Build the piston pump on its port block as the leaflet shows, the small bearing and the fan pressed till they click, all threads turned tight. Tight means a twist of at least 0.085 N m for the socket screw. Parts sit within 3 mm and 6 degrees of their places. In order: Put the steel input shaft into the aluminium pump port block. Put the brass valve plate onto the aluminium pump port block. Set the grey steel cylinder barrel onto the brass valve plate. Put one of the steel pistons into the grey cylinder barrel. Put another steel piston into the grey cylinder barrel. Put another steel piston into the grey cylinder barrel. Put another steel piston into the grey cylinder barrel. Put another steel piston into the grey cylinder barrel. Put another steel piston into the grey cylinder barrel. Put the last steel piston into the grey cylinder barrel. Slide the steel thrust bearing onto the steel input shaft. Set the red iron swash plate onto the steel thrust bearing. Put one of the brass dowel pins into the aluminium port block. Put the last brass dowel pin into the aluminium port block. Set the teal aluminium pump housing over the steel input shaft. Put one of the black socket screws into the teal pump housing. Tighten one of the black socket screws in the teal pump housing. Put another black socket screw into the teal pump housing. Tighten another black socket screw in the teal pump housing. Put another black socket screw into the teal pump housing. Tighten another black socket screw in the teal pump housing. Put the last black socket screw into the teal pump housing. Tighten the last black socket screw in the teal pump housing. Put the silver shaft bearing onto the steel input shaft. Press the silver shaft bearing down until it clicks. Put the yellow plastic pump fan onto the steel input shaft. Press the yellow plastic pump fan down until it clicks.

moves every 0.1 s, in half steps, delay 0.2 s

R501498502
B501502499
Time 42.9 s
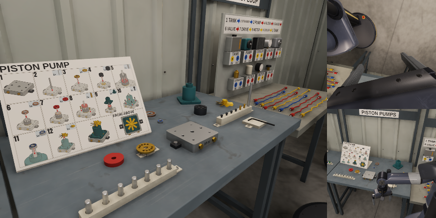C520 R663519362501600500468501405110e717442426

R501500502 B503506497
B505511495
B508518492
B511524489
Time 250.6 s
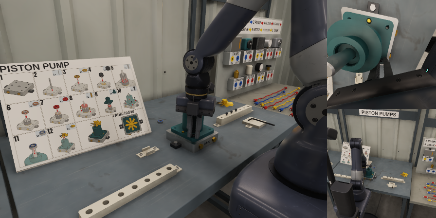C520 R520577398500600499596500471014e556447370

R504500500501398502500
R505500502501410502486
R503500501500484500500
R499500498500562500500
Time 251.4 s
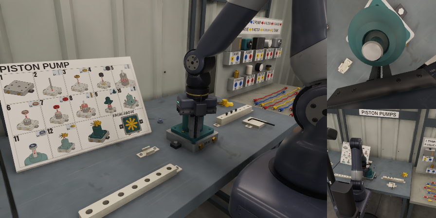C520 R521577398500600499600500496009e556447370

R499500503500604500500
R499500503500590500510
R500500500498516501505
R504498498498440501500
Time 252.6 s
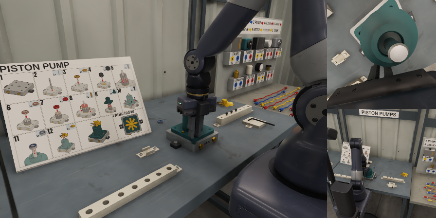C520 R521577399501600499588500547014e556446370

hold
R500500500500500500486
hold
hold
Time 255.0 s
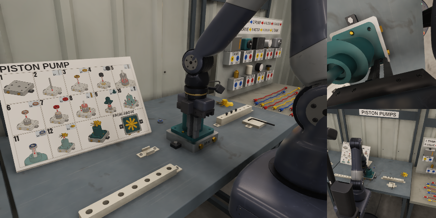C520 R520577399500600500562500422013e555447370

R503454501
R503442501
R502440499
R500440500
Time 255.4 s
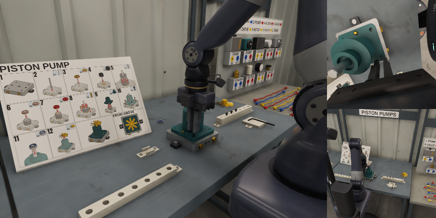C520 R520570399500600500563500422013e559445367

R503440501
R504438504
R513442509498500501507
R529466523
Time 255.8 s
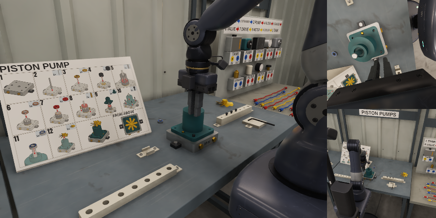C520 R520557399500600500563500422013e568442360

R550492538500498500500
R569510553
R581520565502498499500
R589526572502496499500
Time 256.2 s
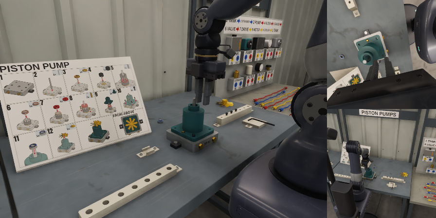C520 R530552407499600499563500423020e575442356

R593528575
R591528580499496498500
R584528588
R568528598502496499500
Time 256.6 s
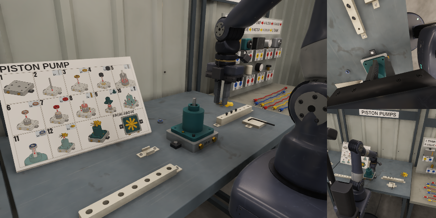C520 R547557421499600499565500424020e574442361

R551528604
R534524597502496499500
R519520584
R509524558
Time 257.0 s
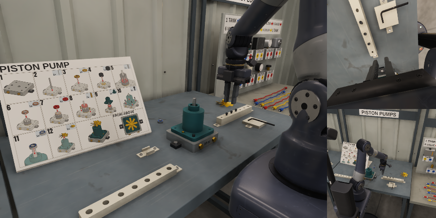C520 R561563442499600499567500425020e573446379

R502530530
R500536513
R500540504
R500538500
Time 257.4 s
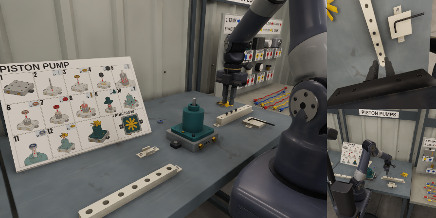C520 R562570453499600499567500426020e573452393

R500534500
R500530500
R501528497
R501516497
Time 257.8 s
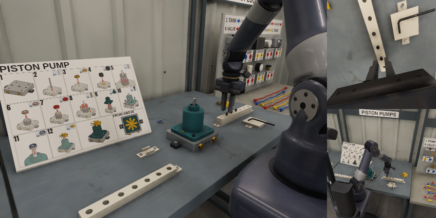C520 R562578453499600499567500426020e572455398

R502504499500500500480
hold
hold
hold
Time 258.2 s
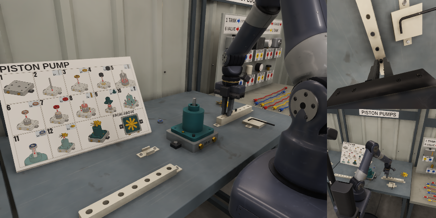C520 R562580453499600499567500426009e572456400

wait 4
R499500498
hold
R499498498
hold
hold
R502476499
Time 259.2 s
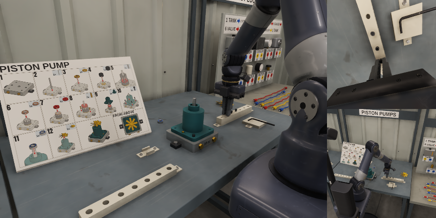C520 R562580453499600499567500426009e571456399

R502452499
R501440497
R498440496
R487438491
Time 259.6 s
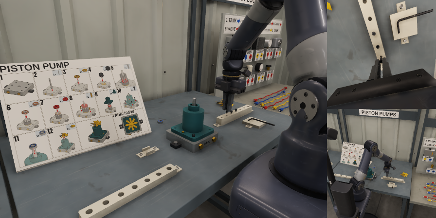C520 R562572453499600499567500426009e572452394

R470440479
R446458462
R426476449
R410482440
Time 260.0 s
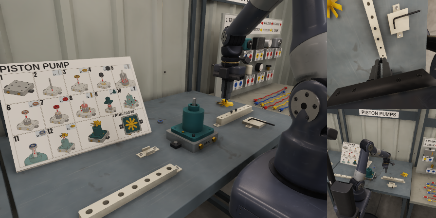C520 R555560448499600499567500426009e571448384

R404482431
R401482431
R401480431
R399480431
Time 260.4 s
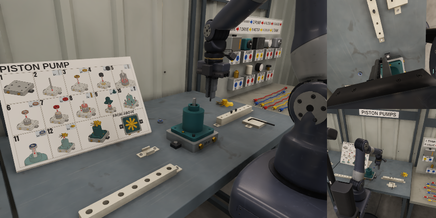C520 R538556436500600500567500426009e568446377

R403482434
R413486440
R429494450
R450518467
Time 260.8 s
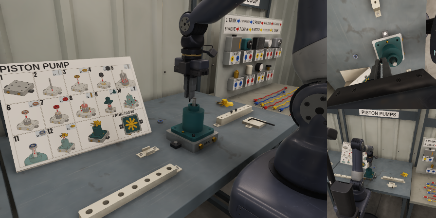C520 R516552422500600500568500426009e563445370

R470544479
R485562492
R496566497
R500560500
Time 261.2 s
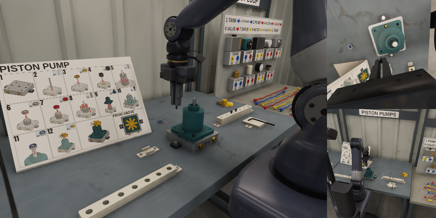C520 R506560415500600499567499426009e555447372

R503548501
R503526501
hold
hold
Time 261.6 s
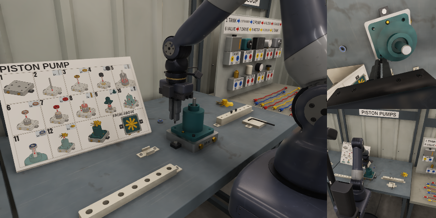C520 R506570415500600499567499426009e551450376

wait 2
R502510499
R502520499
R503522501
R501516502
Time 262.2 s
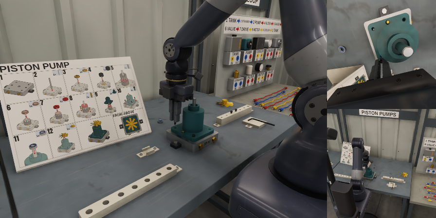C520 R506571415500600499567500426009e550450377

R500510500
hold
hold
hold
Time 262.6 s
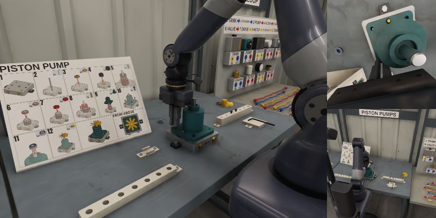C520 R506575415500600499567499426009e548452379

R502506499
R502512499
R502510499
R503502501501500497500
hold
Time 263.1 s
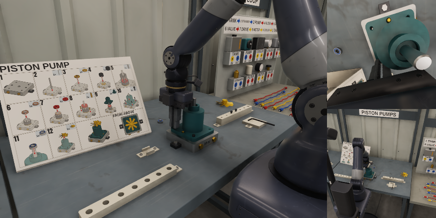C520 R506577415499600499567500426008e547452379

hold
R501500502500544500500
R499500503500590500500
R500500504500608500500
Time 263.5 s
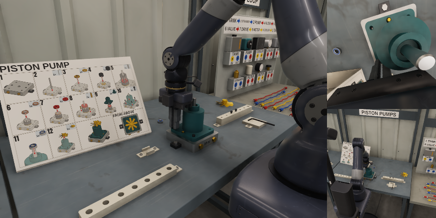C520 R506577415500600499567499426008e547452379

R502500504500608500500
R502500504500610500500
R504500503500608500500
R504500503500608500500
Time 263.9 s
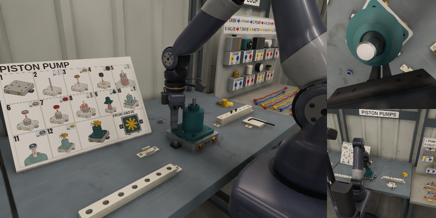C520 R506577415500600500500500400008e546453380

R504500503500594500510
R503500501500518500505
R501500497500436500500
R500500496500398500500
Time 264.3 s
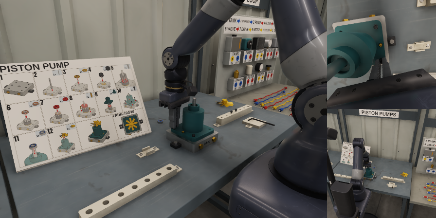C520 R506577416501600499430500429009e546453380

R500498496500392500500
R500498496500392500500
R502500495500392500500
R503500496500392500500
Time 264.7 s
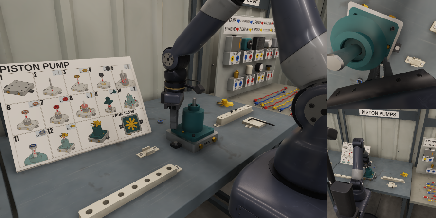C520 R506577416501600499485500401013e546453380

R504498498500406500487
R502498499500482500500
R501500502500564500500
R500500504500602500500
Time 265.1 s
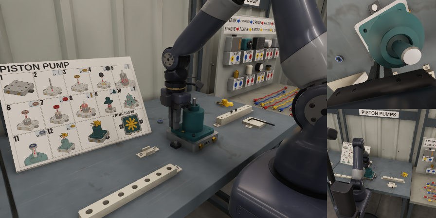C520 R506577415501600500559499420009e546453380

R500500504500610500500
R502500504500610500500
R502498504501610502500
R504498503500608500500
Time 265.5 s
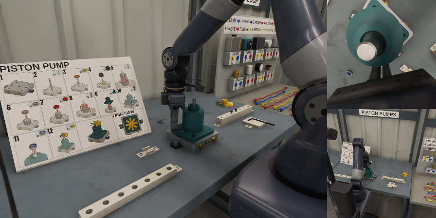C520 R506577415501600499500499400008e546453380

R504498503500592500510
R503498501500516500505
R501498497500436500500
R498500496500398500500
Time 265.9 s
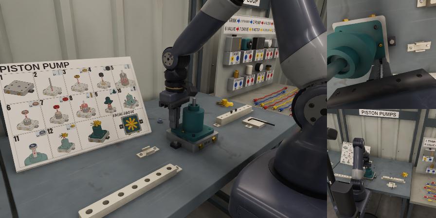C520 R506577416501600499430500429013e546453380

R500500496500392500500
R500500496500394500500
R502498495501392502500
R503498496500392500500
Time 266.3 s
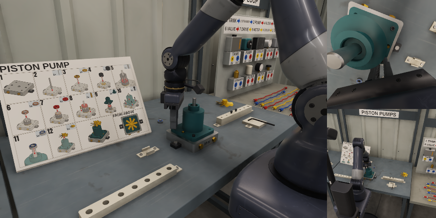C520 R506577416501600499495499400013e546453380

R504500498500408500487
R502500499500482500500
R501498502500564500500
R500498504500602500500
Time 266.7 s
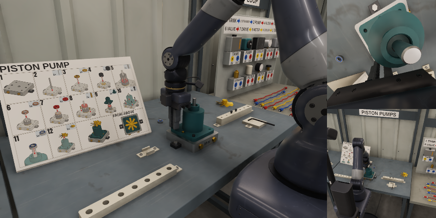C520 R506577415500600500558499419012e546453380

R502498504500608500500
R502498504500608500500
R502498504500608500500
R504498503500610500500
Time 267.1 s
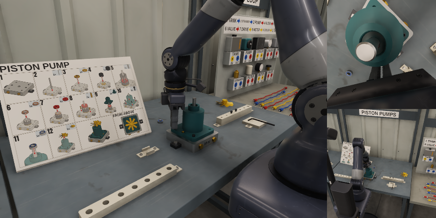C520 R506577416501600499490499400009e546453380

R504498503500594500510
R503498501500518500505
R501498497500436500500
R500498496500400500500
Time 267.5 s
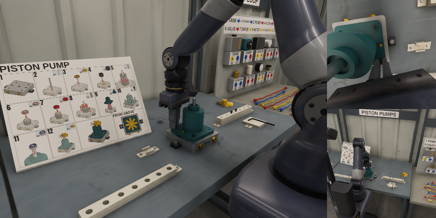C520 R506577416501600499430500429014e546453381

R500500496500392500500
R500500496500392500500
R502500495500392500500
R503498496500392500500
